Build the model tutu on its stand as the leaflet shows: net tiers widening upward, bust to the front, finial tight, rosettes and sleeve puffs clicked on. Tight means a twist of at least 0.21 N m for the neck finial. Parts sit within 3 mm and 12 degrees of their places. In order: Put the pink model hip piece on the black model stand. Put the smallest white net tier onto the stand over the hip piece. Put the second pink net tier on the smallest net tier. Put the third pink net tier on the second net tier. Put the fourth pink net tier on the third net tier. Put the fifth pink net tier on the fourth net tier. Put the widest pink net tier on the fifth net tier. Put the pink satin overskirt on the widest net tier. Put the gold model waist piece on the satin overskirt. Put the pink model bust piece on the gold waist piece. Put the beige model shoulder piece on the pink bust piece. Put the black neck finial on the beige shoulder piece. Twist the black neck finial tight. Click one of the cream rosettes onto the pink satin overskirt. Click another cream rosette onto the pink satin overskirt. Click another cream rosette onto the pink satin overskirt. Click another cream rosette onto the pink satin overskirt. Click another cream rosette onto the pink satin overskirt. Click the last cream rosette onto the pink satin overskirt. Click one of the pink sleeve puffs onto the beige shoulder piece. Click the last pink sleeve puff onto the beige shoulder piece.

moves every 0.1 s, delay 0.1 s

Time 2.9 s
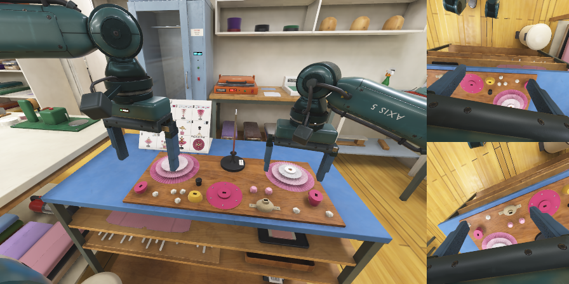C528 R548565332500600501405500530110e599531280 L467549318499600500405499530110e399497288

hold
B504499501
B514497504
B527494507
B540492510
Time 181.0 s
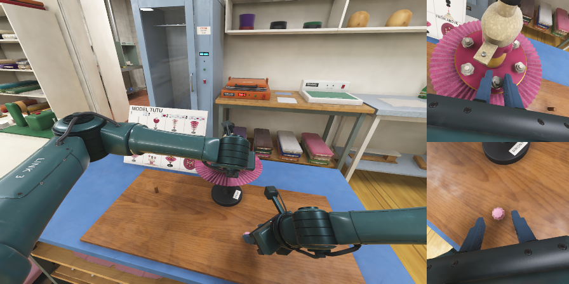C528 R529613324469582548584500554048e608535273 L516580361510567574599500487020e436537325

L500503501
hold
hold
L500501501
L501499500
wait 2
R497508504 L501500500
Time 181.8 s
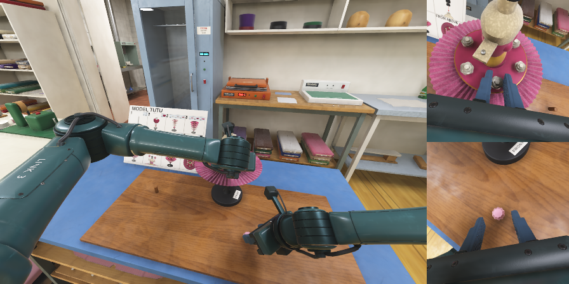C528 R529613324469582548584500554048e608535273 L516581360510567574599500487020e436537325

R494516508 L501501500500500500515
R493519508 L501501500500500500512
R494518508
R496515506 L499501500
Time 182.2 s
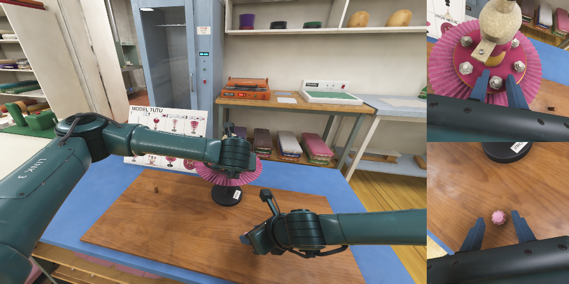C528 R526620327469582548584500554048e605541277 L517581360510567574599500487032e437538326

R498511502500500500460 L499498499
R499506500500500500460 L497485491
R500501500500500500460 L493473486499503499500e487485497
R500499500500500500464 L483479495499510500500e468487492
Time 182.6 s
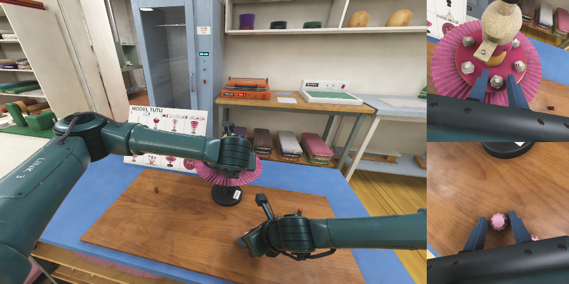C528 R525624328469582548584500554031e604543277 L516576358510567574599500486032e434534325

L474493507499516500500
L469501514499518500500
R500498501 L469502516500519500500
R500483501500501500500 L470504515500519501500
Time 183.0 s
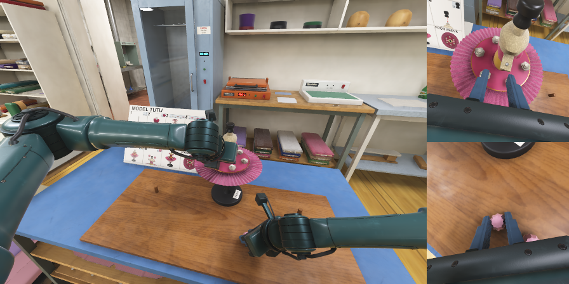C528 R525623328469582548584500554025e604543277 L504573361527568568593499463032e412535317

R499467502500504500500e499473500 L469505515499519501500
R496460506500509500500e493471503 L467505516499519501500
R493459509500514500500e489475505 L466504517499519501500
R493460511500517500500 L463504519499519501500
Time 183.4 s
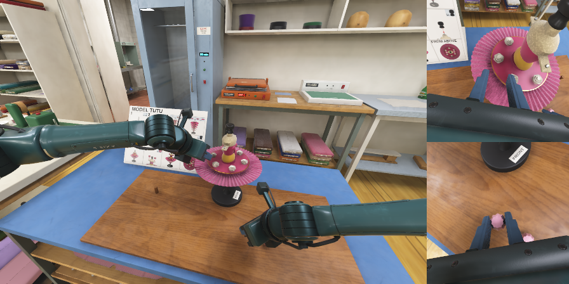C528 R524609330474582551589500545025e602532278 L491575367545569556579500438032e395538306

R493460511500517500500 L460503521500519500538
R494462511500517499500 L457504522500518500500
R494462512500518499500e479477507 L456503524500517501500
R493462512500518500500e477477506 L456503525500515501500
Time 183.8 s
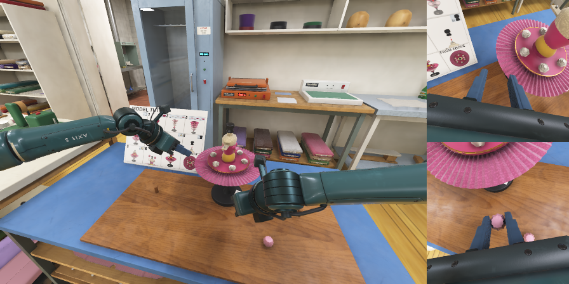C528 R521592335489582556598500520025e594523281 L472577377558570542559499419047e389540299

R492462512500518500500e476478505 L459502523500512501500
R491462514500517500500e473480505 L475501514500507500500
R489460517500517500500
R486462521500516500500
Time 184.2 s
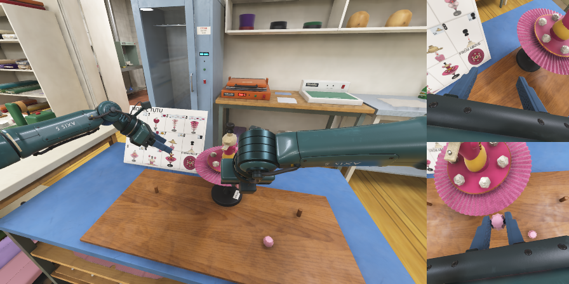C528 R517575341504582557600500493025e582514283 L458577385564570532547499411070e390542300

R482463526501514500500 L501500500501500501500
R479467530501511499500
R479473530500509500500
R487484519
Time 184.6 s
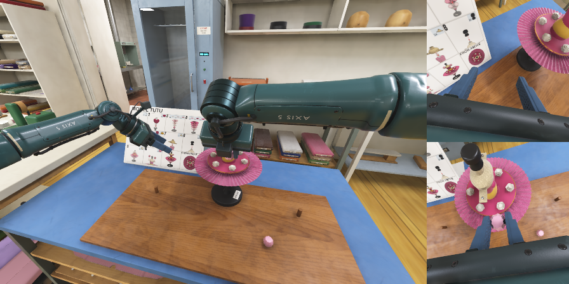C528 R509559353516582555596500473025e563511286 L459577385563570533546500411070e390542300

R497495506501501500500
hold
hold
hold
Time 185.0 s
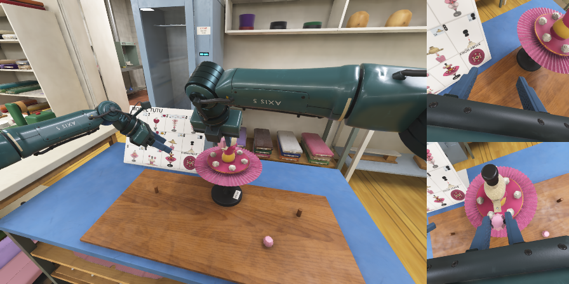C528 R507557356517582555596500470025e561511286 L459577385563570533546500411070e390542300

hold
hold
R505505514 L509508481498501503478
R509509526 L519515462497502505500
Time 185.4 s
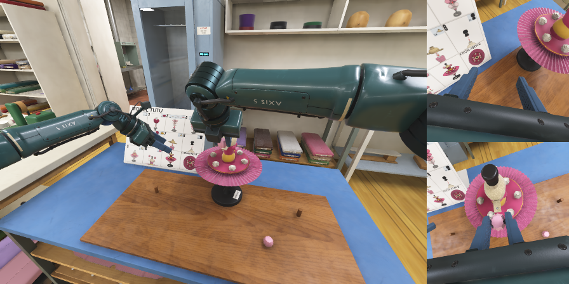C528 R508557358517582555596500471025e561512286 L460579382562572532546500411066e389542299

R507508519 L523517456497502506500
R502505507 L523517456497503507500
R499504501 L523517457497503506500
R499506500 L523518457496503506500e499498498
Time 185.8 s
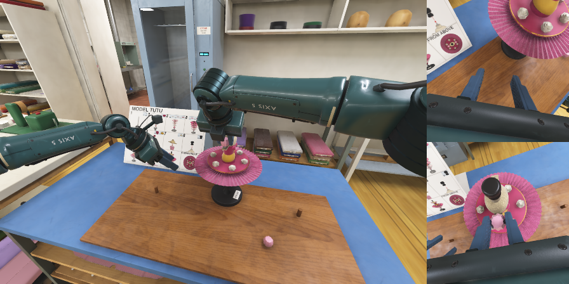C528 R509560363517582555596500471025e560515288 L470586362556579527543500410048e386542295

R500508500 L525518458496502507500e503496503
R500509500 L527517459497501507500
L530518461497500506500
R500503500 L534518465496499506500
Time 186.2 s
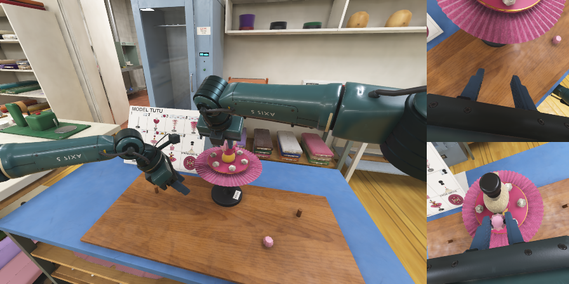C528 R509563363517582555596501470025e560516288 L482595344548585522541500409048e389541299

L538517469496497507500
L541517472496496507500e540498535
L543517477496494507500
L545515482496493507500
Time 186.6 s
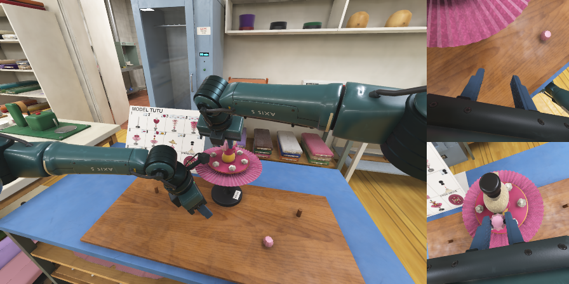C528 R509563363517582555596501470025e560516288 L500602332537591520547500412048e405541314

L548515485495492506500
L548514488495491506500
L548514489495490506500e565502518
L548514489495490506500
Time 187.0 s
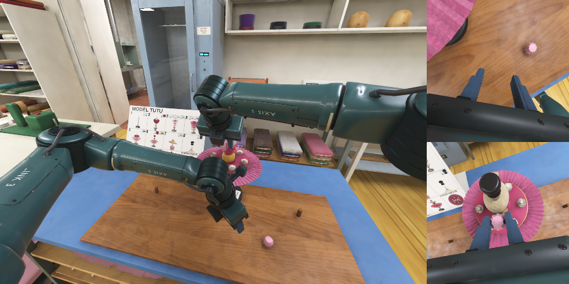C528 R509563363517582555596501470025e560516288 L521609326524595517559500419048e434543325

L548513489496491505500
L544512490496492505500
L527508494497495503500
L509503498
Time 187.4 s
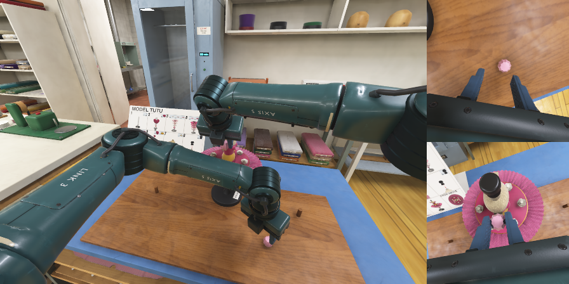C528 R509563363516582555596501470025e560516288 L538614322515598514568500427048e457546326

hold
hold
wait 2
R500501500
R500499500
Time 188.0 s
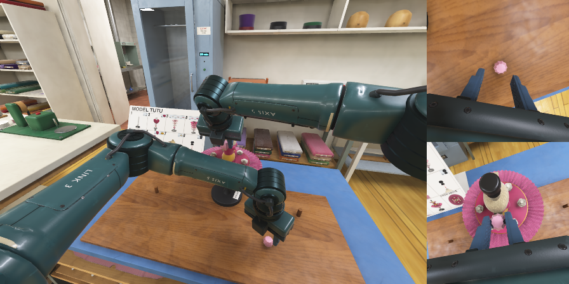C528 R509563363516582555596501470025e560516288 L538614322516598514568500426048e457546326

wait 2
R500500500 L503508501
R500501500500500499515 L505517502
L506520502
L505519502
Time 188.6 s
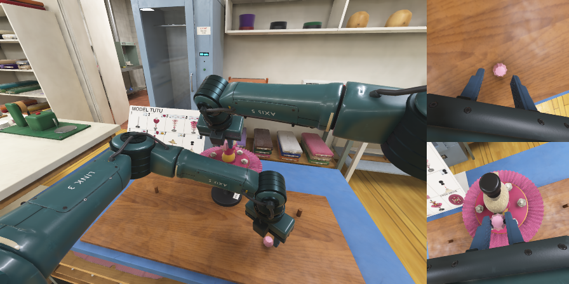C528 R509563363517582555596500470031e560516288 L540618323515598514568500426048e459550325

L504515501
R500498499 L502511501500500500460
R499485494 L501506501500500500460
R500472488500499500540 L500502500500500500460
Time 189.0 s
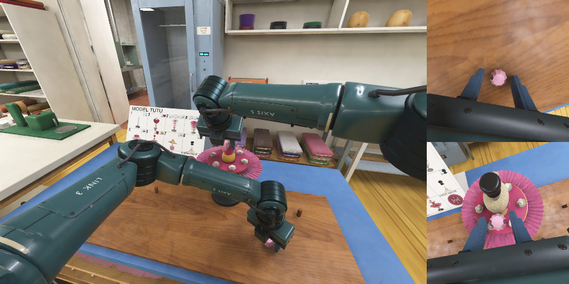C528 R509562363517582555596500470040e560514287 L541624324516598514568500426043e460553325

R514476485501493500540 L500500500500500500461
R531488486503487500540 L500500500
R542497488503484500540
R544501488503483499540 L500497500
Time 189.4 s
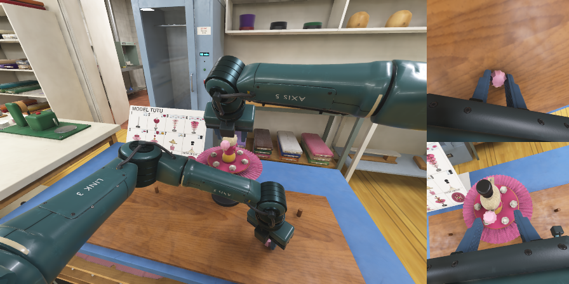C528 R518553357510580559599500484065e579510282 L541624324516598514568499426026e460553325

R543502488503483500540 L496482501
R544502488503483500500e557509471 L491466502500499500500
R545502488504483500500e553512468 L478462504500497500500
R544502488504483501500e549517466 L465465507500496500500
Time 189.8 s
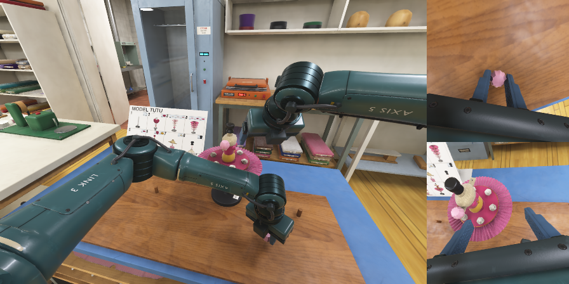C528 R537554352494576564599500510101e604514270 L538614324516598514569500427026e454546326

R542502489503483501500e544520464 L459467509500495500500
R542502489503483501500e538522463 L458468508500495501500
R544503488503483501500e533522462 L457468508500495501500
R541502489503484501500 L457468508499495501500
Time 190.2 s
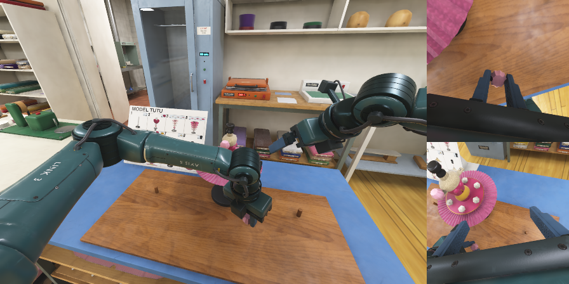C528 R557555347475572564593500536110e622524253 L520600328515598516574500433026e435538325

R524501494502490501500 L457469508499495500500
R508501498 L457468510500495500500
L457468512500495500500e461485483
L459468514499495501500
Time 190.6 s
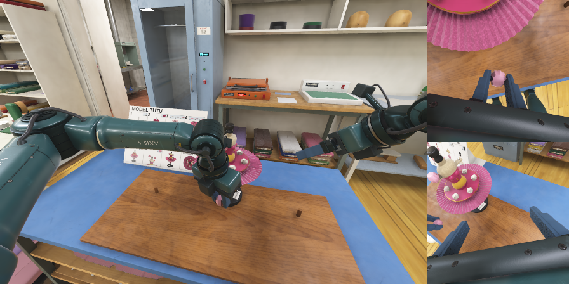C528 R566555344467570563588500547110e626527248 L501586331514598517579499438026e416532319

L463467519499495501500
L468468527500494501500
L475471535500494500500
L483473540500494500500
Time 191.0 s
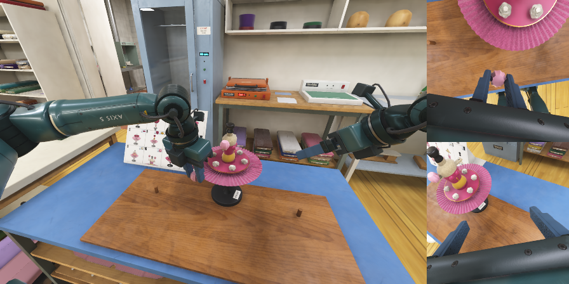C528 R566555344467571563588500547110e626527248 L486571341512598517584499445026e407528313

L490475545500494500500
L497478548500495501500
L502482550501495501500
L505483551501495500500e531489512
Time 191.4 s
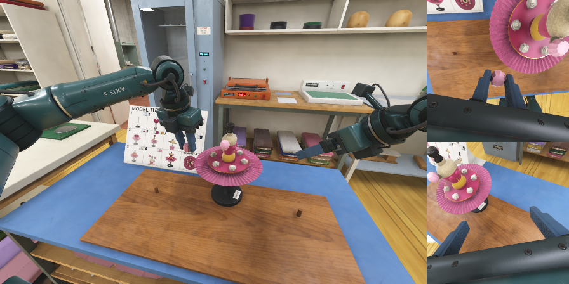C528 R566555344467571563588500547110e626527248 L482560362510598517588499452026e415525317

L508484550501495500500e537488512
L513485548501495500500
L525489541
L537492531
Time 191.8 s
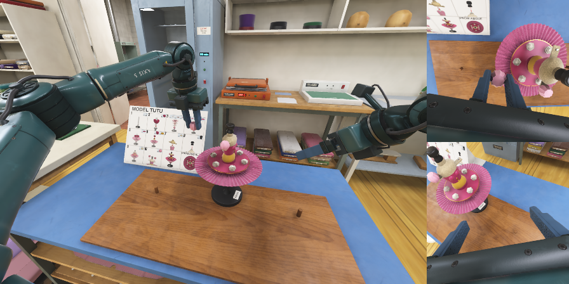C528 R566555344467571563588500547110e626527248 L487553383509598518591499459026e435521322

L546498512
L550503494501502501500
L550507483501504500500
L545509479501504500500
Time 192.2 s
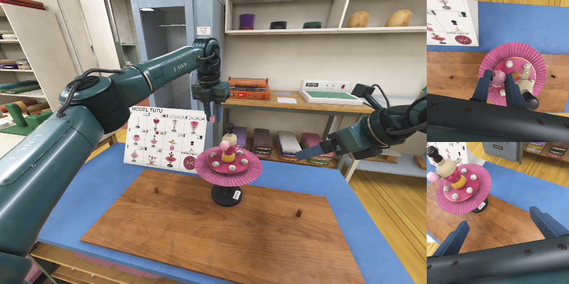C528 R566555344467571563588500547110e626527248 L507552386509598518590500457026e454520323

L527506485
hold
hold
hold
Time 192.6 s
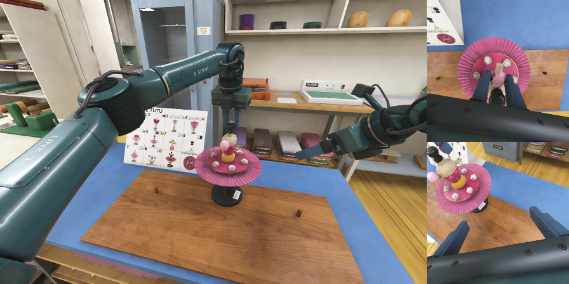C528 R566555344467571563588500547110e626527248 L517554381509598519589500455026e457520323

hold
hold
L500500500
hold
R499500500
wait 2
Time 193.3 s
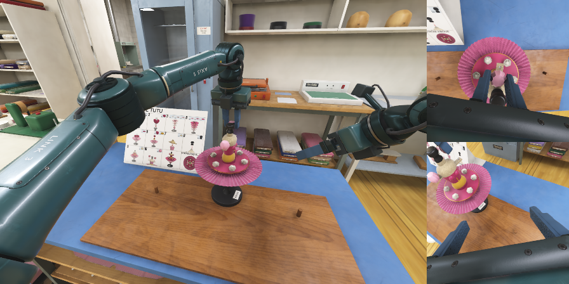C528 R565555344467571563588500547110e626527248 L517554381509598519589500455026e457520323

hold
L505510506
L508519511
L506516508
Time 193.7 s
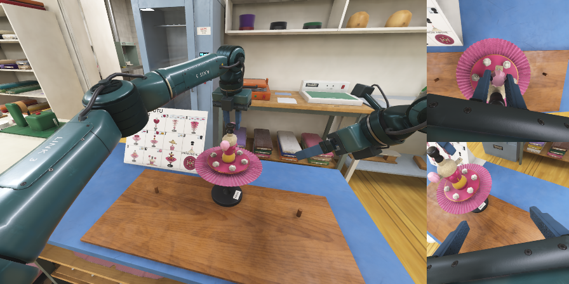C528 R565555344467571563588500547110e626527249 L518559383510598518589500454026e460523323

L502508502
L500505498
L499505498
L500507498
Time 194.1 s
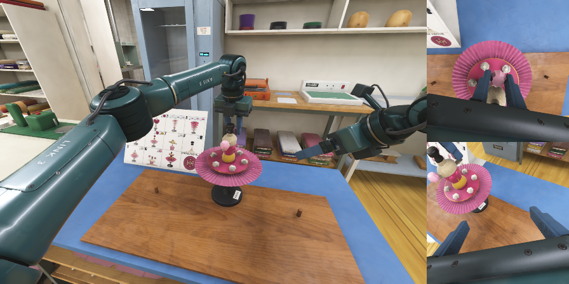C528 R565555344467571563588500547110e626527249 L519562383510598519589500454026e459524324

L500508498
L500505499
hold
hold
L500502500
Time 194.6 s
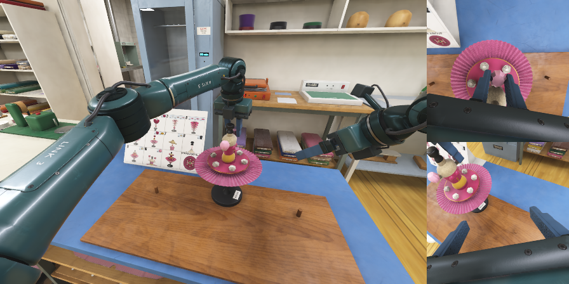C528 R565555344467571563588500547110e626527249 L519563383510598519589500455026e458525324

L501500500
R500500500 L501499500
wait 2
L500500500
L500501500500500500515
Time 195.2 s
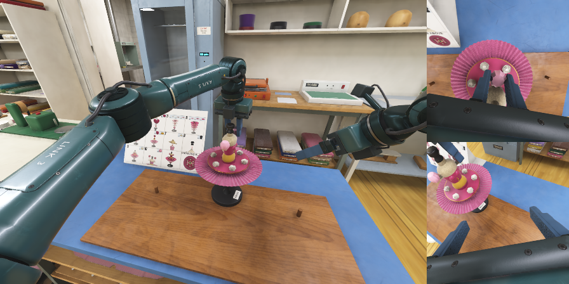C528 R565555344467571563588500547110e626527248 L519563383510598519589500455026e459525324

hold
L500501500
hold
L500498500
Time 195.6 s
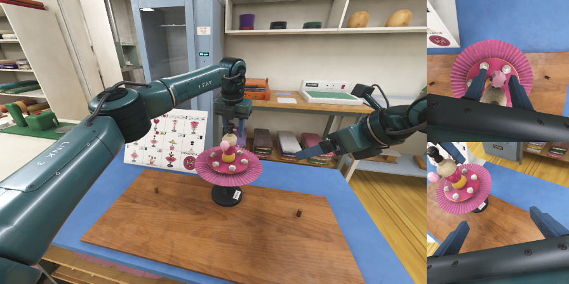C528 R565555344467571563588500547110e626527248 L519563383510598519589500455041e459525324

L497483502500500499500
L491468505502501498500
L478468512507503497500
L466480519510505495540
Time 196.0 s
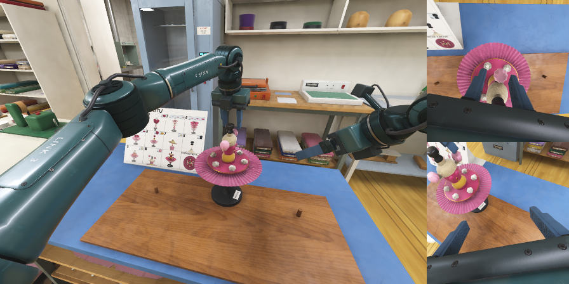C528 R565555344467571563588500547110e626527249 L514553386513596523588500453041e455520323

L458492514511509493540
L455500503510513493540
L454503497510514493540
L455504497509514492540
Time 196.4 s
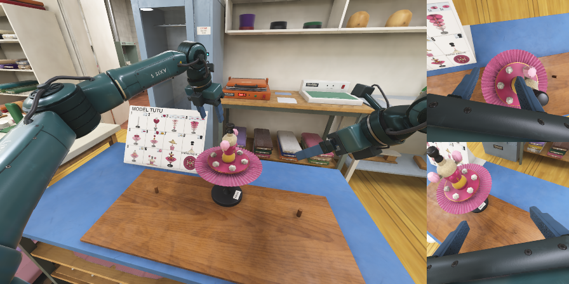C528 R565555344467571563588500547110e626527248 L495551389528590535578500438073e426525321

L455504497508514492537
L455505497508515492500
L454505496508515491500
L454504496507514491500
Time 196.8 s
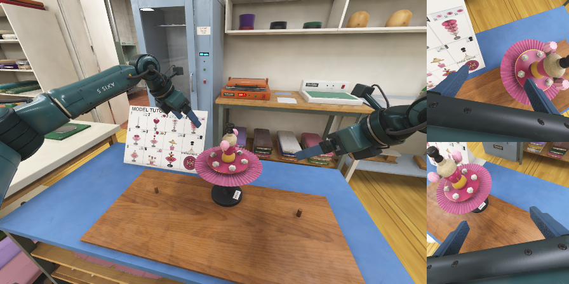C528 R565555344467571563588500547110e626527248 L475554387547580537562500422109e403534312

L454504496506514491500
L458504497506514491500
L475503498504508494500
L492501499
